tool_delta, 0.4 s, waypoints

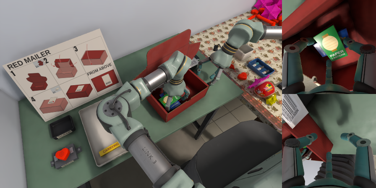R 271 646 504, -39 90 -20, 80 22 -56, 71, tips 0 -44 146, 38 22 146, -38 22 146. L 96 670 403, 0 100 0, -56 0 83, 87, tips 0 51 147, 44 -26 147, -45 -26 147. Base. Camera 707, -6 83 55, 100 8 0

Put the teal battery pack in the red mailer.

R499500500500500500501t500500500i500500500m500500500 L504499467500500503479t500488500i490506500m510506500 B500500500
